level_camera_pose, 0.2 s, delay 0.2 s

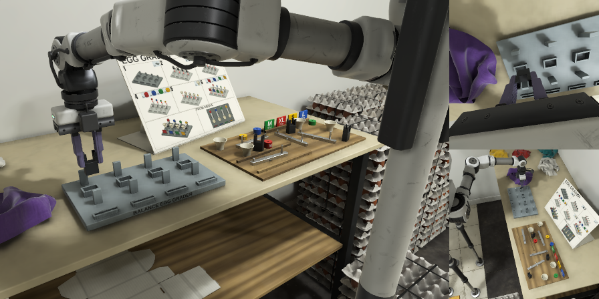R -288 325 706, 0 100 0, 81 0 58, 28. Base. Camera 423, 0 39 92, 100 -1 0
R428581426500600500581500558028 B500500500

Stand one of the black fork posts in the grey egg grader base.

R427586425500600500581500558018
